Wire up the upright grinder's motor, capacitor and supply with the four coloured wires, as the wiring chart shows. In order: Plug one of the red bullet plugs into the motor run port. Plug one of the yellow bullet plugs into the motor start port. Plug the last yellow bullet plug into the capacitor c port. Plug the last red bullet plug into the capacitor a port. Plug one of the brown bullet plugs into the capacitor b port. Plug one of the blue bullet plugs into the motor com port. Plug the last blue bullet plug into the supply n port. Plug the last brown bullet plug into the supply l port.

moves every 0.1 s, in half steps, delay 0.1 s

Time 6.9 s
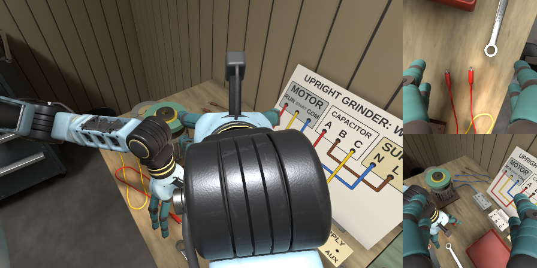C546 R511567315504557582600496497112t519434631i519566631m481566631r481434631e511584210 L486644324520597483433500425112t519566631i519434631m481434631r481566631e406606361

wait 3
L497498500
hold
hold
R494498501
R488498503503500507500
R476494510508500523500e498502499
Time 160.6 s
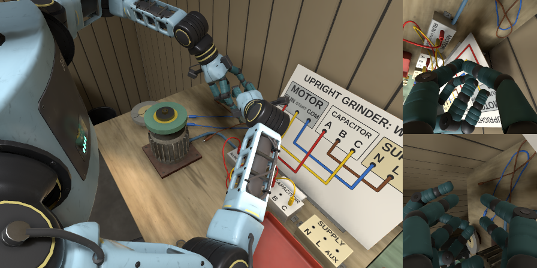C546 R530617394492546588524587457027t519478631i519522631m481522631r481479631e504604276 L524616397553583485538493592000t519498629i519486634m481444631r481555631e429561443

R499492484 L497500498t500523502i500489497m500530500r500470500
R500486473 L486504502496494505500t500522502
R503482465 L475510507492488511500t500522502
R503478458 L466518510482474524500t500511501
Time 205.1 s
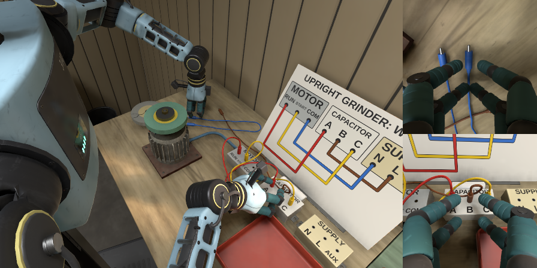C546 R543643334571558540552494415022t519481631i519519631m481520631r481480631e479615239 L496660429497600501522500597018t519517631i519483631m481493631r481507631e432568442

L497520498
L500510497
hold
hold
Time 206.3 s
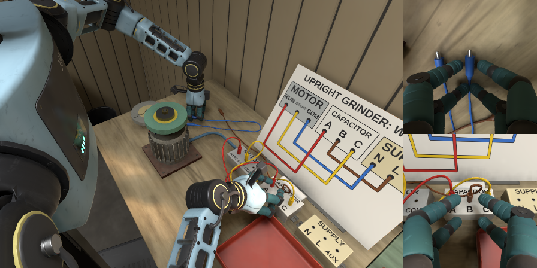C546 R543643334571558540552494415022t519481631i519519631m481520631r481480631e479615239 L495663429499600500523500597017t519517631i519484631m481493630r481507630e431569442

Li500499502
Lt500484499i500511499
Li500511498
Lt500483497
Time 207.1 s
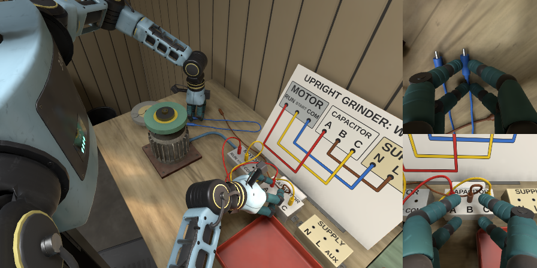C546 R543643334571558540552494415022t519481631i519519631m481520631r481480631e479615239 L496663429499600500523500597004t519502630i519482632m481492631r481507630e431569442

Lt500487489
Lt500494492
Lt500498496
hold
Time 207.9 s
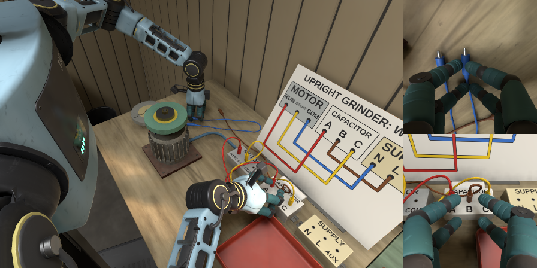C546 R543643333571558540552494415022t519481631i519519631m481520631r481480631e479615239 L496663429499600500523500597004t519504630i519485632m481492631r481507630e432569442

Lt500521503i500504497
Lt501515499i500504497
Lt501513498i500504498
Lt501514498i500501500
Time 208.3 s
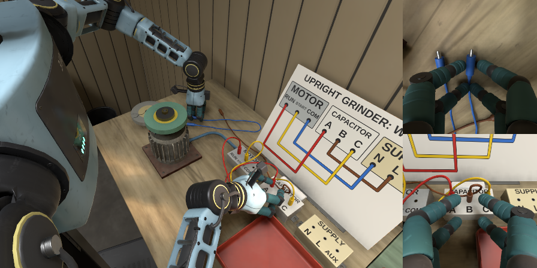C546 R543643334571558540552494415022t519481631i519519631m481520631r481480631e479615239 L496663429499600500523500597016t519521631i519488629m481493630r481507630e432569442

Lt500516498i500498501
R498500499 Lt499504502i500497503m500503499
Lt499496502i500496502
Lt500492502i500498501m500504498
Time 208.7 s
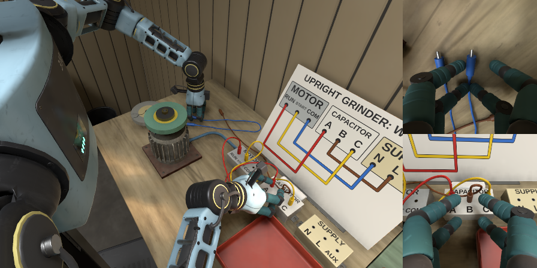C546 R543643334571558540552494415022t519481631i519519631m481520631r481480631e479615239 L496663429500600500523500597027t519530631i519487631m481493630r481507630e431569442

Lt500491501i500498501m500502499
Lt500487501i500498501m500501500
L497504498t500484500i500499501
Lt500485499i500501500
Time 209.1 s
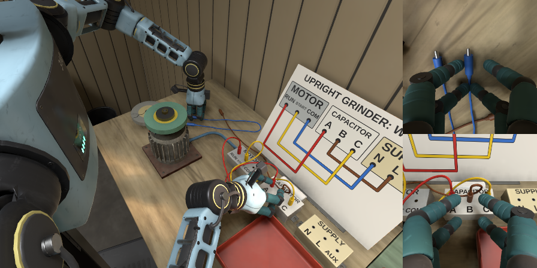C546 R543643334571558540552494415022t519481631i519519631m481520631r481480631e479615239 L496663430500600501523499597020t519521633i519484632m481493631r481507631e431569442

Lt500490497
Lt500501498i500502499
Lt500513498i500502498
Lt500515499
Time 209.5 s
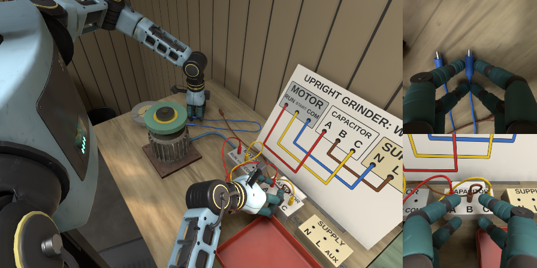C546 R543643334571558540552494415022t519481631i519519631m481520631r481480631e479615239 L496663429499600500523500597015t519517630i519486631m481493631r481507631e431569442

Lt500511501i500501499m500501499
Lt500498501i500505501r500498499
Lt500485501i500510498m500502499r500497499
Lt500485501m500502499r500498499
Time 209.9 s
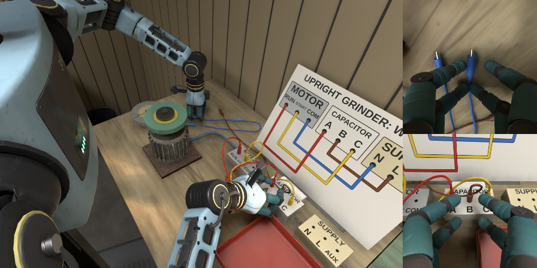C546 R543643334571558540552494415022t519481631i519519631m481520631r481480631e479615239 L496663429500600500523500597016t519523631i519491630m481493630r481507630e431569442

Lt500486501m500501500r500499500
Lt500485499i500506497
Lt500482497i500509495
Li500512493
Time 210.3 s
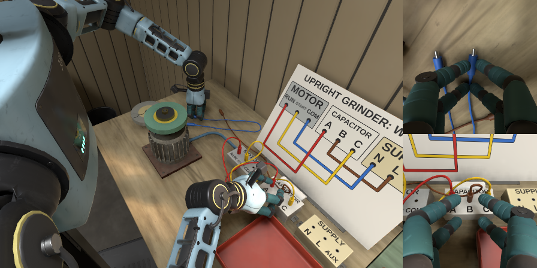C546 R543643334571558540552494415022t519481631i519519631m481520631r481480631e479615239 L496663430500600501523499597004t519513634i519493630m481493631r481507631e431569442

Li500515492
hold
Li500515492
hold
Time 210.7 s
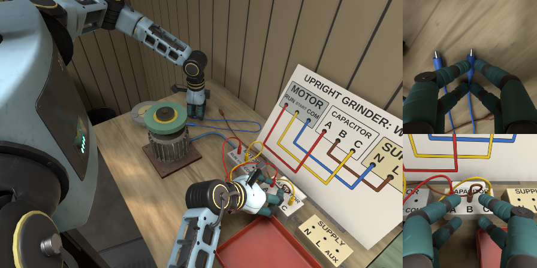C546 R543643334571558540552494415022t519481631i519519631m481520631r481480631e479615239 L496662430499600501523499597002t519512634i519494629m481493631r481507631e431569442

hold
Lt500501499i500496498
Lt500509499i500493498
Lt500514498
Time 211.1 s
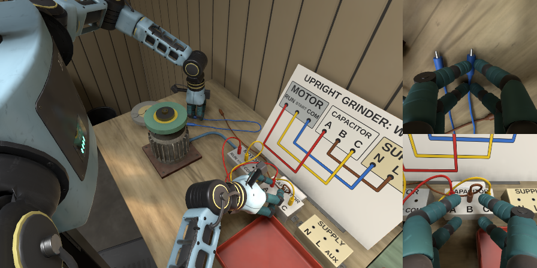C546 R543643334571558540552494415022t519481631i519519631m481520631r481480631e479615239 L496663429499600501523499597005t519513633i519492626m481493631r481507631e431569442

Lt500516499i500490501
Lt500521500i500490503
Lt500519502i500495503
Lt500510504i500499502
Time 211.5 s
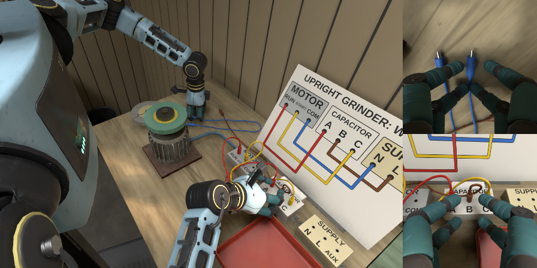C546 R543643334571558540552494415022t519481631i519519631m481520631r481480631e479615239 L496663429499600501523500597033t519531632i519482628m481493631r481507631e431569442

Lt500502504i500502501
hold
hold
hold
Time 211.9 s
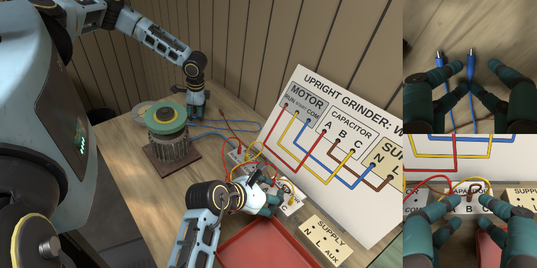C546 R543643333571558540552494415022t519481631i519519631m481520631r481480631e479615239 L496662429499600502523499597031t519532635i519484629m481493631r481507631e431569442

hold
hold
L496504499496500502500
L496498499498500503500
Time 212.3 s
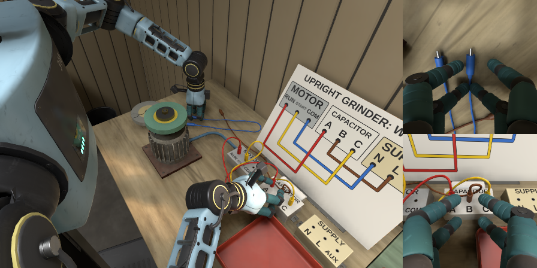C546 R543643333571558540552494415022t519481631i519519631m481520631r481480631e479615239 L496662429499600502523499597031t518531635i519484629m481493631r481507631e432569442

L494492501498500506500
L492488501500500507500
L493488500500500507500t500502500
Li500499501
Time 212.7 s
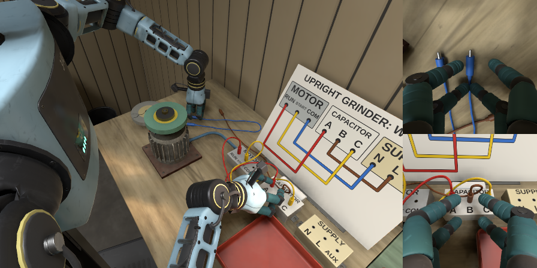C546 R543643334571558540552494415022t519481631i519519631m481520631r481480631e479615239 L495661430495600501523500597033t519533636i519484629m481493631r481507631e432568442

hold
Li500499501
Li500500501
L498498499t500500501
Lt500510496
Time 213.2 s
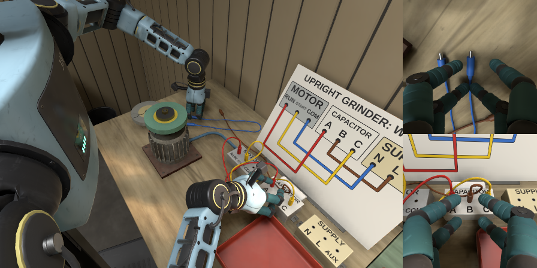C546 R543643334571558540552494415022t519481631i519519631m481520631r481480631e479615239 L494661429494600501523500597035t518534636i519483631m481493631r481507631e432568442

Lt500489496
Lt500481495
hold
hold
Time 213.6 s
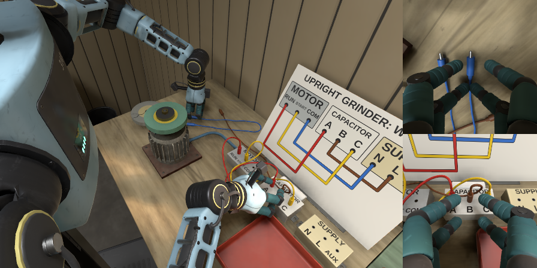C546 R543643334571558540552494415022t519481631i519519631m481520631r481480631e479615239 L494661429494600501523500597021t519520631i519483631m481493631r481507631e432568442

hold
hold
Lt500499500
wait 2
L498502499
L498506499501500498500
L498510499
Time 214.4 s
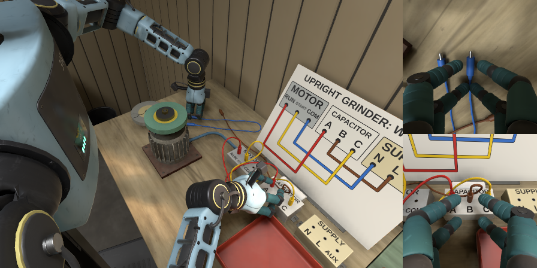C546 R543643334571558540552494415022t519481631i519519631m481520631r481480631e479615239 L494661430494600501523500597017t519517631i519483631m481493631r481507631e432568442

L500510497500500497500
L500510497
L498508499
hold
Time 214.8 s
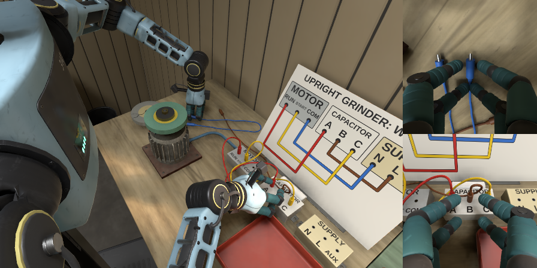C546 R543643334571558540552494415022t519481631i519519631m481520631r481480631e479615239 L495663429496600501523500597017t519517631i519483631m481493631r481507631e432569441

Lr500499499
Lm500503499
Lm500504498
L498502499
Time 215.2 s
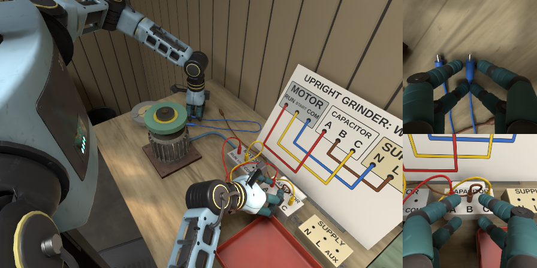C546 R543643334571558540552494415022t519481631i519519631m481520631r481480631e479615239 L494663429496600501523500597017t519517631i519483631m481493630r481507630e432569441

Lm500505498r500499500
hold
L498502499501500498500r500498500
L498502499500500497500m500502499
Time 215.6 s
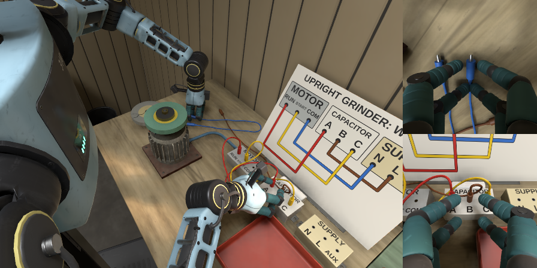C546 R543643334571558540552494415022t519481631i519519631m481520631r481480631e479615239 L495663429496600501523500597017t519517631i519483631m481494630r481507630e432569441

L498504499m500501500r500497500
L498504499500500497500
Lm500501500r500497500
hold
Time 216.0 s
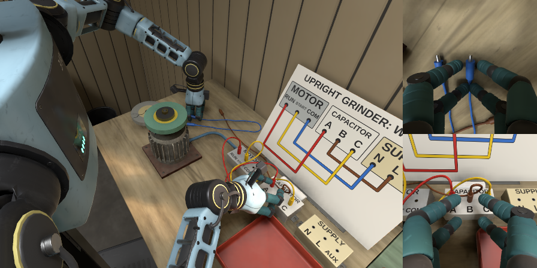C546 R543643334571558540552494415022t519481631i519519631m481520631r481480631e479615239 L494663430498600501523500597017t519517631i519483631m481493630r481506630e431569442

Lr500497499
L498500499500500500500m500503499
hold
Lr500498498
Lm500502499r500499499
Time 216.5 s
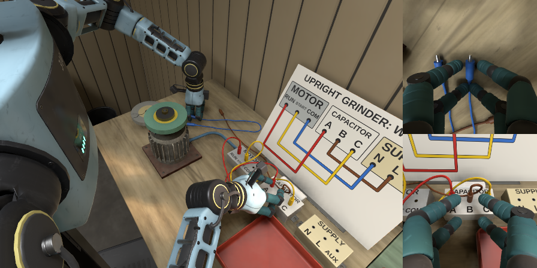C546 R543643334571558540552494415022t519481631i519519631m481520631r481480631e479615239 L494663430499600500523500597017t519517631i519483631m481493630r481506630e431569442

Lr500500499
Lr500499500
Lm500501500r500499500
Li500499501r500499500
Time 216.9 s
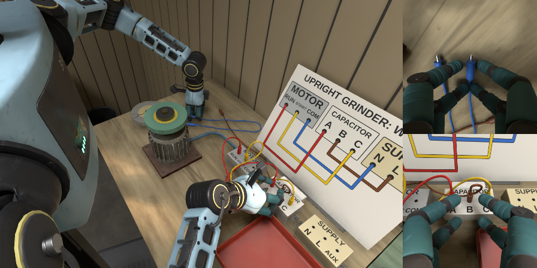C546 R543643334571558540552494415022t519481631i519519631m481520631r481480631e479615239 L494663430498600500523500597017t519517631i519483631m481493630r481507630e431569442

hold
hold
hold
Lt500489499
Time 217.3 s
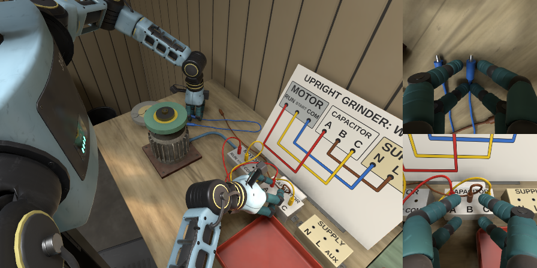C546 R543643334571558540552494415022t519481631i519519631m481520631r481480631e479615239 L494663430498600500523500597017t519517631i519483631m481493630r481507630e431569442

Lt500487499i500513497
hold
Lt500492498
L500500500t500488496
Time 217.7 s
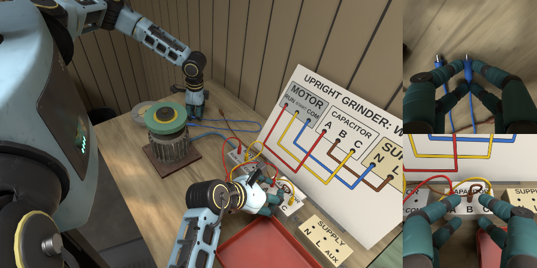C546 R543643334571558540552494415022t519481631i519519631m481520631r481480631e479615239 L494663429498600500523500597007t519509631i519486632m481493631r481507630e431569442

Lt500484493
Lt500481490
Lt500479488
Lt500479486
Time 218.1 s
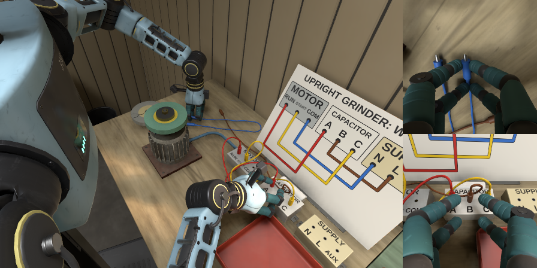C546 R543643334571558540552494415022t519481631i519519631m481520631r481480631e479615239 L495663430498600500523500597006t519503629i519482633m481492631r481507630e431569442

L498502496t500481486i500515495
hold
hold
hold
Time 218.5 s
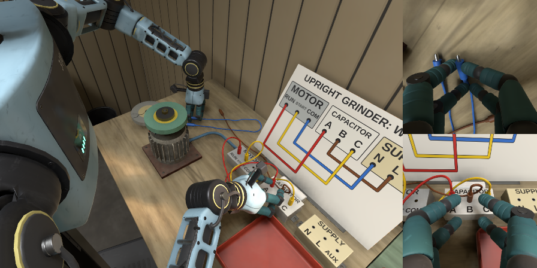C546 R543643334571558540552494415022t519481631i519519631m481520631r481480631e479615239 L495663430498600500523500597003t519496623i519477634m481492631r481507630e431569442

hold
hold
hold
hold
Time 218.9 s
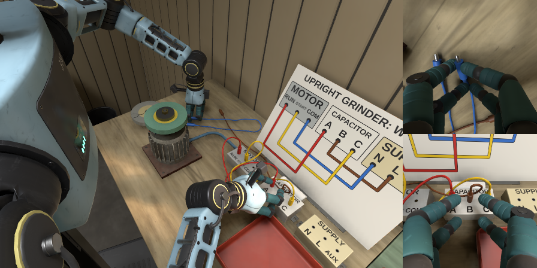C546 R543643334571558540552494415022t519481631i519519631m481520631r481480631e479615239 L495663430498600500523500597003t519496623i519477634m481492631r481507630e431569442

Lt500511506i500499500
Lt500522508i500501500
Lt500525508i500501500m500502499
Lt500523504i500499500
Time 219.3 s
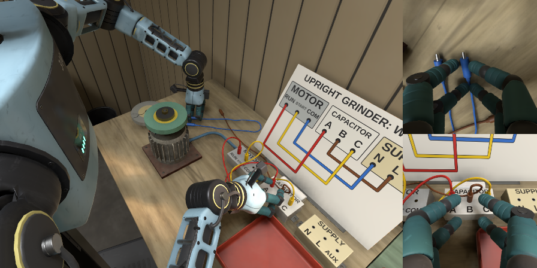C546 R543643334571558540552494415022t519481631i519519631m481520631r481480631e479615239 L495663429498600500523500597021t519515631i519478633m481492631r481507630e431569442

Lt500515501
Lt500505500
Lt500499499
hold
